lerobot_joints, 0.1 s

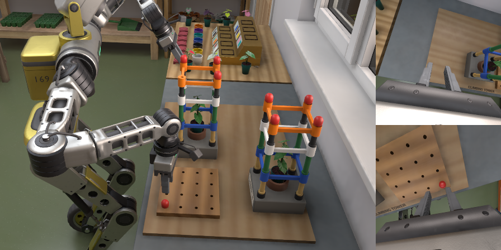R joints 118 100 -119 122 -95 90 -139, 298 -424 108, 1 0 -100, -31 -95 0, 36. L joints 129 47 -114 133 -99 68 -103, 409 135 237, 52 -10 -85, -18 -98 0, 30. Torso joints 325. Base. Camera 221 -1229 854, 13 82 -56, 99 -14 3
{"right_j1.pos": 117.7, "right_j2.pos": 100.1, "right_j3.pos": -119.2, "right_j4.pos": 121.8, "right_j5.pos": -95.0, "right_j6.pos": 90.5, "right_j7.pos": -139.2, "right_grip.pos": 33, "left_j1.pos": 128.6, "left_j2.pos": 47.2, "left_j3.pos": -113.7, "left_j4.pos": 133.0, "left_j5.pos": -99.0, "left_j6.pos": 67.7, "left_j7.pos": -102.8, "left_grip.pos": 27, "t1.pos": 325.2, "forward.pos": 0.0, "left.pos": 0.0, "turn_left.pos": 0.0}

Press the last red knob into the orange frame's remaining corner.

{"right_j1.pos": 113.0, "right_j2.pos": 101.1, "right_j3.pos": -122.7, "right_j4.pos": 120.3, "right_j5.pos": -98.9, "right_j6.pos": 83.6, "right_j7.pos": -141.0, "right_grip.pos": 33, "left_j1.pos": 128.6, "left_j2.pos": 47.1, "left_j3.pos": -113.7, "left_j4.pos": 133.0, "left_j5.pos": -99.0, "left_j6.pos": 67.7, "left_j7.pos": -102.8, "left_grip.pos": 27, "t1.pos": 325.2, "forward.pos": -0.2, "left.pos": -0.1, "turn_left.pos": 0.0}
